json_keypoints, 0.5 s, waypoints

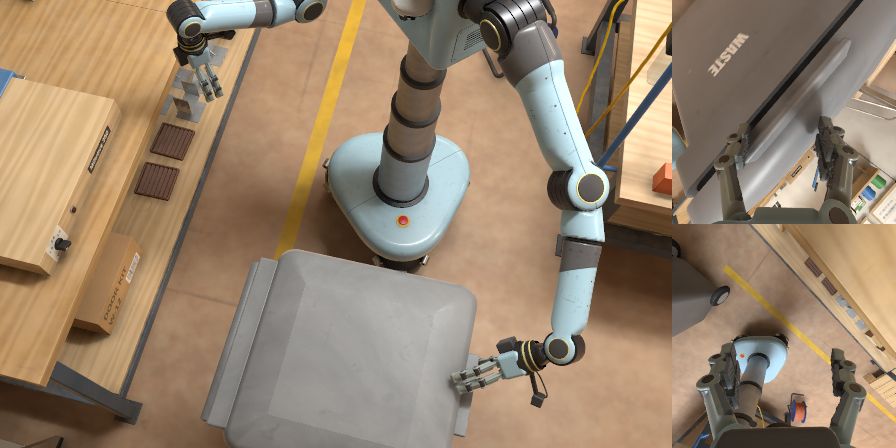R 515 -241 940, 0 0 -100, 0 -100 0, 104. L 367 707 893, 72 -30 -63, 69 19 70, 80. Camera 759 810 2370, -21 -34 -92, -86 52 0
{"right": {"points": [514.7, -241.0, 1059.8, 514.8, -179.1, 939.7, 514.6, -303.1, 939.8]}, "left": {"points": [280.5, 742.8, 968.3, 401.2, 716.6, 927.6, 331.8, 698.0, 857.5]}}

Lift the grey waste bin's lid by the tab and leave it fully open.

{"right": {"points": [515.4, -241.0, 1059.1, 515.4, -179.1, 939.1, 515.4, -303.1, 939.1]}, "left": {"points": [320.2, 739.4, 1069.7, 416.7, 681.9, 1009.2, 350.4, 693.8, 954.4]}}
